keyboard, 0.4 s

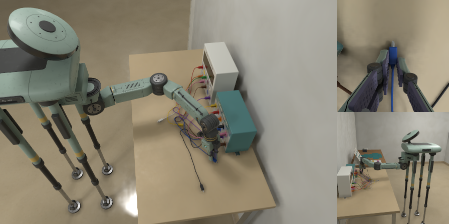R 234 1152 652, 17 97 -17, -72 0 -69, 12. Base. Camera 1175, 0 77 64, 100 0 0

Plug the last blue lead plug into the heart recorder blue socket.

> a12 r66 w11 q1 x12
